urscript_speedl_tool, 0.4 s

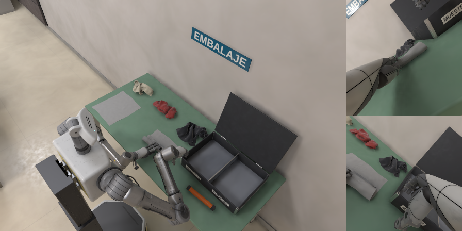R 67 1454 917, 0 100 0, 66 1 75, 79, tips 11 3 134, 25 98 135, 7 99 136, -11 99 132. L -147 1623 1029, 26 94 24, -68 35 -64, 39, tips 30 -105 101, 29 -156 103, 5 -165 111, -20 -157 105. Base. Camera 1603, 2 75 67, 100 -2 0

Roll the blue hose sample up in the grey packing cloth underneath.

speedl(in_tool([0.000, 0.000, 0.000, 0.00, 0.00, 0.00]), a=5) # right
rq_move(60) # right
set_thumb([0.000, 0.000, 0.000]) # right
set_index([0.000, 0.000, 0.000]) # right
set_middle([0.000, 0.000, 0.000]) # right
set_ring([0.000, 0.000, 0.000]) # right
speedl(in_tool([0.001, -0.020, 0.011, 0.00, 0.00, 0.00]), a=5) # left
rq_move(161) # left
set_thumb([0.000, 0.000, 0.000]) # left
set_index([0.000, 0.002, 0.004]) # left
set_middle([-0.002, -0.003, -0.001]) # left
set_ring([0.000, 0.000, 0.000]) # left
set_base([0.000, 0.000, 0.000])
